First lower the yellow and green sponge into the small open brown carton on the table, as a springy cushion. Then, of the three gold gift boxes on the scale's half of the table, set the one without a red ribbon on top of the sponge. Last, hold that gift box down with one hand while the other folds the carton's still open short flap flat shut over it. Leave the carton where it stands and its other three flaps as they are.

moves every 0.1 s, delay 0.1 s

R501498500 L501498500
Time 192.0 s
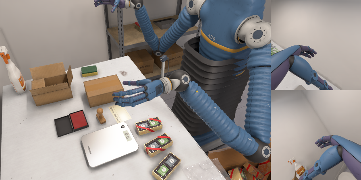C543 R451627575440509421421480558116t515473639i523611642m506611642r489611637e550737632 L486634389402517512517534592116t515527639i523389642m506389642r489389637e632711374

R501499500 L501499500
Re505500498 Le502500503
R501500501e510498497 L501500501e504498504
Re513496497 Le506495505
Re516495496 Le507494506
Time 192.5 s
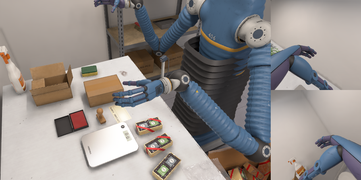C543 R451627575440509421421480558116t515473639i523611642m506611642r489611637e552736632 L485634389402517512517534592116t515527639i523389642m506389642r489389637e633710375

Re518493495 Le508493508
Re521492494 Le510492509
Re523490494 Le511490510
R501500500e524489494 Le511489510
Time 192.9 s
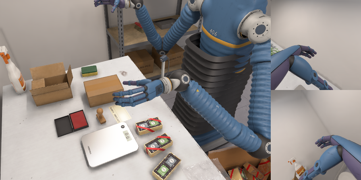C543 R451627575439509421421480558116t515473639i523611642m506611642r489611637e559733631 L486634389402517512517534592116t515527639i523389642m506389642r489389637e636707377

Re524488495 Le511489511
Re524487495 L501500500e510489511
Re523486495 Le510488511
Re522485496 Le510488511
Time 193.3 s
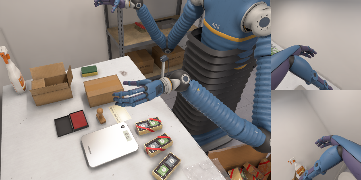C543 R451627575440509421421480558116t515473639i523611642m506611642r489611637e571726628 L486634389402517512517534592116t515527639i523389642m506389642r489389637e642700382

R501499500e522485496 Le509488511
Re521485496 L501498501e508488511
Re519485497 Le507489510
R501498501e516487497 Le506490509
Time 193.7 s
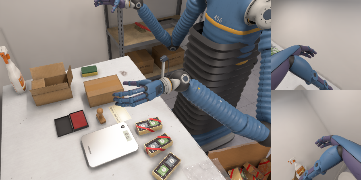C543 R451627574440509421421480558116t515473639i523611642m506611642r489611637e580720627 L486634389402517512517534592116t515527639i523389642m506389642r489389637e646695386

Re513489497 Le505492508
Re510491498 Le503494506
L500498500
Re504496499 L500497500e500497503
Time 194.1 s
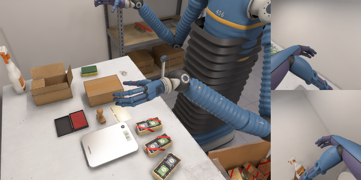C543 R451627575440509421421480558116t515473639i523611642m506611642r489611637e583716626 L486635389402517512517534592116t515527639i523389642m506389642r489389637e648692389

Le500498502
hold
hold
hold
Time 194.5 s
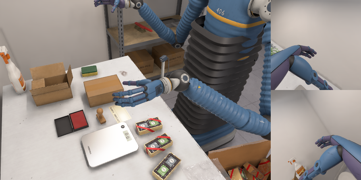C543 R451627575440509421421480558116t515473639i523611642m506611642r489611637e585715626 L485635389402517512517534592116t515527639i523389642m506389642r489389637e648691389

hold
hold
R496497495501500498500t500503501i500497500m500497500r500497500
R489497487502499496500t500506502i500493500m500493500r500493500
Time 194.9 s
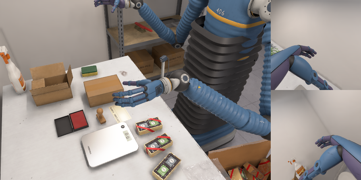C543 R451627574440509421421480558116t515473639i523611642m506611642r489611637e583715626 L485634389402517512517534592116t515527639i523389642m506389642r489389637e648691389

R480498475504498492500t500509502i500490500m500490500r500490500
R474500467506496488500t500510501i500490500m500489500r500489500
R473501466508494488500t500509503i500490500m500489500r500490500
R476503468509491489500t500505501i500495500m500495500r500495500e451478513 L502498501
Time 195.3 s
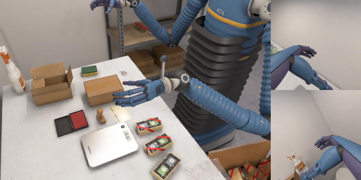C543 R443628565444520420417486555102t515483641i523600642m506600642r489601637e570713623 L485634389402517512517534592116t515527639i523389642m506389642r489389637e648691389

R481503474509488493500t500504502i500495500m500495500r500495500e459476524
R485504479509485496500t500505501i500499500m500499500r500497500
R488505483509483499500t500512503i500494500m500497500
R489505485508482500500t500500499i500499500m500499500 L500497500
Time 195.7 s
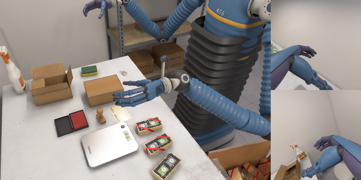C543 R435631553460536415408490539089t515489643i523593642m506593642r490593637e553703631 L486635389402517512517534592116t515527639i523389642m506389642r489389637e649692389

R490505486508482501500t500502501i500497500m500498500
R491506486507482501500t500496497i500502500m501500500
R492506485506482502500t500500497i500501500m500501500
R493507485506482503500m500501500 L502498500
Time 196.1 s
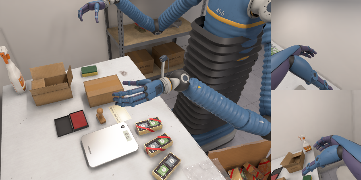C543 R431635546483546413402487512084t515492644i523591642m506592642r490593637e543692643 L485634389402517512517534592116t515527639i523389642m506389642r489389637e648692389

R493508485506482503500
R493509485505481503500
R493509484504481504500
R494510484504482505500
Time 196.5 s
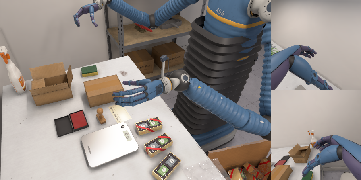C543 R428640539504553416403483484086t515491641i523592642m506592642r490593637e534683647 L486634389402517512517534592116t515527639i523389642m506389642r489389637e648692389

R495511484504482506500
R496511485504482507500
R497511485504483507500
R497511485504483507500
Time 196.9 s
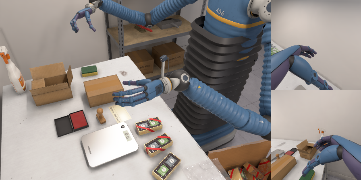C543 R427646533522560423412477458086t515491641i523592642m506592642r490593637e526678643 L485634389402517512517534592116t515527639i523389642m506389642r489389637e648692389

R498512485504483508500
R498512486504483509500 L501499500
R499512486503484510500
R500513487503484510500
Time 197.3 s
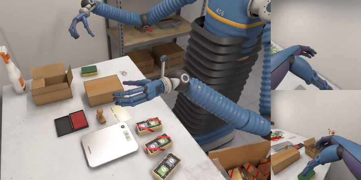C543 R425653527534568435431471434086t515491641i523592642m506592642r490593637e517676633 L485634389402517512517534592116t515527639i523389642m506389642r489389637e648692389

R501513487504485510500
R501513487505485511500
R501513488505485511500
R502513488504485511500
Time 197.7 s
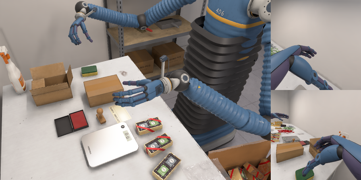C543 R425660522536577447453466418086t515491641i523592642m506592642r490593637e512673626 L485634389402517512517534592116t515527639i523389642m506389642r489389637e649692389

R503513489505486512500
R503513489505486513500
R503514490505486512500
R503514490506486512500
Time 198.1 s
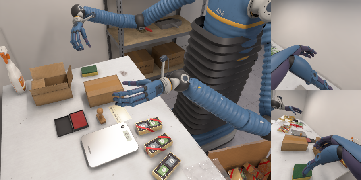C543 R426666518532585459475466409086t515491641i523592642m506592642r490593637e509672622 L485634389402517512517534592116t515527639i523389642m506389642r489389637e649692389

R504515490507487512500 L501498500
R505514490507487513500
R505514491507487512500
R505515492507487512500
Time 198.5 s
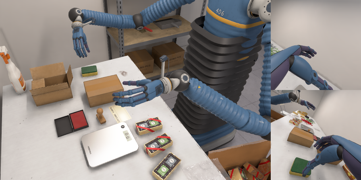C543 R427675514522594475502474404086t515491641i523592642m506592642r490593637e505669617 L485634389402517512517534592116t515527639i523389642m506389642r489389637e648692389

R504514492507488510500
R504511494506490508500
R503506496504494506500
R502502498502497503500
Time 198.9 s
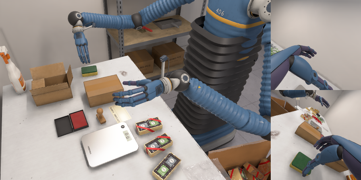C543 R427681512512598487521484403086t515491641i523592642m506592642r490593637e503667614 L485634389402517512517534592116t515527639i523389642m506389642r489389637e648692389

R501500500501499501500
R501499500
hold
hold
hold
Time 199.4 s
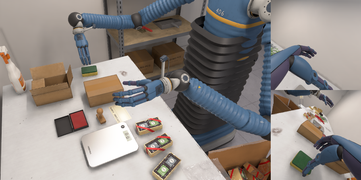C543 R427682511511599488523486404086t515491641i523592642m506592642r490593637e503667614 L486634389402517512517534592116t515527639i523389642m506389642r489389637e649692389

hold
hold
R502497501
R502496501
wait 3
R500504501
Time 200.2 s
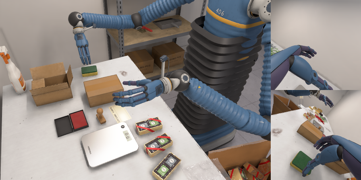C543 R428681512511599488523486404086t515491641i523592642m506592642r490593637e503667614 L486634389402517512517534592116t515527639i523389642m506389642r489389637e648692389

R498510501
R498520500500500501500
R498527499t500502500i500498500m500498500r500498500
R501530498t500505501i500495500m500495500r500495500
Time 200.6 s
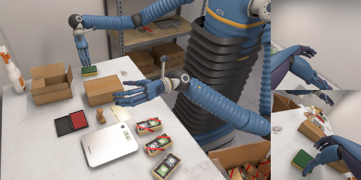C543 R427688512510599488523486404086t515491641i523592642m506592642r490593637e504669614 L486634389402517512517534592116t515527639i523389642m506389642r489389637e648692389

R502527498t500509502i500492500m500492500r500492500
R503520498t500505501i500495500m500495500r500495500
R502513499t500504501i500495500m500495500r500495500
R502507500t500501500i500499500m500499500r500496500
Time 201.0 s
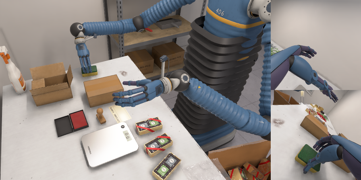C543 R427698511510599488523486404071t515499643i523585642m506585642r490586637e506672613 L485634389402517512517534592116t515527639i523389642m506389642r489389637e649692389

Rt500509502i500495500m500498500r500494500
R501499500t500501500i500499500r500499500
Rt500501500i500498500r500498500
Rt500513502i499492499m500495499r500496500
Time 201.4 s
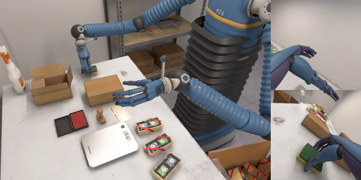C543 R427700511510599488523486404066t515501643i523582642m506583642r490582637e507673613 L486634389402517512517534592116t515527639i523389642m506389642r489389637e648692389

Rt500525503i499486497m500492498r500495500
Ri499487498m500492499r500495500
Rt500514501i500491499m500493499r500493500
Rt500507500m500494500r500491500
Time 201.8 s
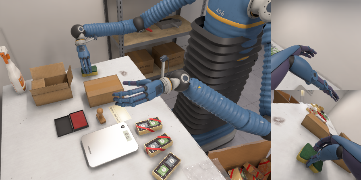C543 R427700511510599488523486404044t515515645i522572641m506576641r490577638e507673613 L486634389402517512517534592116t515527639i523389642m506389642r489389637e648692389

Rt500503500i500496500r500492500
R501500500t500502500r500493500
Rt500502500i500498500m500498500
Rt500502500
R501497501t500501500i500499500 L503498502500501499500t500497501i500504500m500503500r500503500
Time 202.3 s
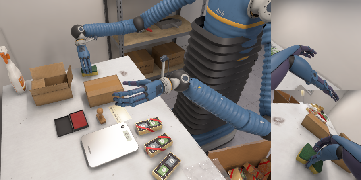C543 R427700510510599488523486404046t515511644i523572642m506573641r489570638e507673613 L486634389402517512517534592116t515527639i523389642m506389642r489389637e648692389

R501493501m500499500 L508498504499502497500t500494502i500507500m500507500r500507500
R500485501500501501500r500497499 L514499505498504493500t500491502i500510500m500510500r500510500
R500474500499503502500t500502500 L520500506497507489500t500490501i500510500m500511500r500511500e524463463
R501466499498508503500 L523500505497509486500t500492503i500510500m500511500r500510500e529450454
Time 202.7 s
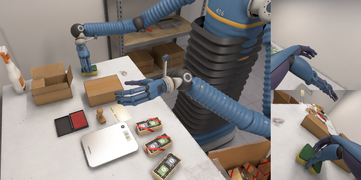C543 R427696510509599488522486403049t515509644i523572642m506573642r489569638e506672614 L489635391404524516524534591106t515519641i523398642m506398642r490397637e655683380

R501465498497513504500 L523500503497511485500t500494503i500505500m500510500r500510500
R500468497496516505500i500499500 L520502501497512485500t500497502i500505500m500505500r500505500
R499471497495517505500 L518503499497513485500t500494498i500505500m500503500r500504500
R498474496495518505500t500502500 L517504496497513485500t500495501i500503500m500501500
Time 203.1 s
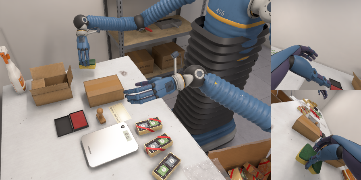C543 R427684509501599484507484402049t515509644i523573642m506573642r489569638e508672618 L498637392413542527541532585090t515512644i523406642m506409642r490408637e664666366

R497476495495518505500m500499500 L517505495497513485500t500485502i500507500m500504499r500501500
R496476493494518505500 L516506493498514485500t500500498i500501500m500501500
R496476492494518504500 L516506491499514485500t500498500i500503500m500501500
R495478490494518503500 L515506490500514486500t500504496i500498500m500499500
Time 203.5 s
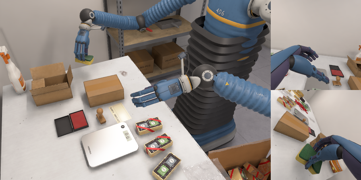C543 R424673506488597477479475405049t516509644i523573642m506574642r489569638e511675621 L506642390433562541565523572078t515505644i523412642m506411642r490409637e675635352

R493478489494518503500 L514507489500515486500i500498500m500499500
R492480488495518502500 L513509487500515487500
R491481486495518501500 L513509486500516488500
R490482484495518500500 L513510486500516489500
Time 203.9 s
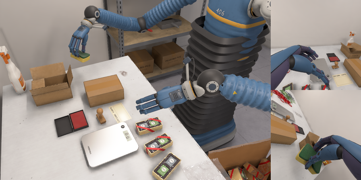C543 R421665501479594475458468415049t516509644i523573642m506574642r489569638e512676617 L512646386453572551580510559082t515507641i523410642m506410642r490409637e677624349

R490483483495519500500 L512511485501517491500t500501500
R489485482496519499500 L511513483501518492500
R488487482497519497500 L510514482500518493500
R487489481497518497500 L510514482500518496500
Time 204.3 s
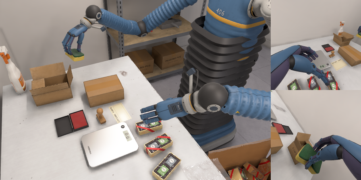C543 R415658493473593475434463434049t516509644i523573642m506574642r489569638e510679602 L519653378481577561594496534082t515507641i523410642m506410642r490409637e674623348

R486490480497518496500 L510514482500519498500
R486492480498519495500 L509515481499519500500
R486493480499519495500 L507515481499519501500
R486496480500518494500 L506515481498519503500
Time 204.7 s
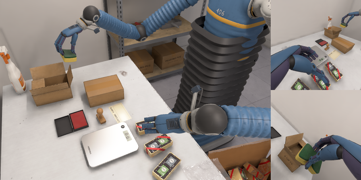C543 R409654484473594478417466456049t516509644i523573642m506574642r489569638e508678584 L524661370500577564600494508082t515507641i523410642m506410642r490409637e668629349

R486497479501518494500 L505514482497519504500
R486499479501518494500 L505514482496518505500
R487500479501518494500e489478465 L505513482495517506500
R486501480502518494500e481468476 L504513482495517507500
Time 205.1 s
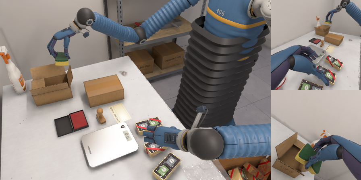C543 R403654476477596484406473477049t516509644i523573642m506574642r489569638e506674571 L526667362510579560599499484082t515507641i523410642m506410642r490409637e663634350

R485502481502518494500e479464478 L503512482494517508500
R486505482502518494500e486469470 L501513483493517508500
R488505482502517495500e494475463 L501513483492516507500
R491504485501514497500 L500512483492516506500
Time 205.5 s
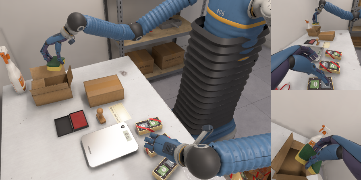C543 R396657467483598492401484506049t516509644i523573642m506574642r489569638e498659557 L528674353515586548590509457082t515507641i523410642m506410642r490409637e655639352

R494502491501509499500 L499512483491516506500
R497501497501505499500 L498511486492514505500
R499498500 L499508489493511503500
L500504493495507502500
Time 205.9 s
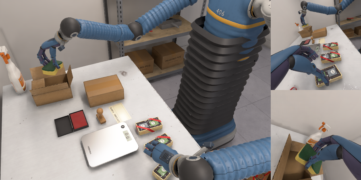C543 R394658463485599496402486518049t516509644i523573642m506574642r489569638e498655551 L527681345517592535577510437082t515507641i523410642m506410642r490409637e648640353

L500501497497504501500
hold
hold
R501499501
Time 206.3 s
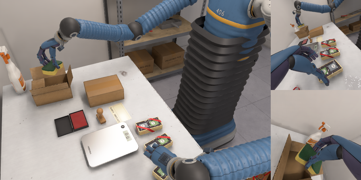C543 R394658463485599496402486517049t516509644i523573642m506574642r489569638e498655551 L527682343517594531574509433082t515507641i523410642m506410642r490409637e646640353

hold
hold
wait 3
L501496502
hold
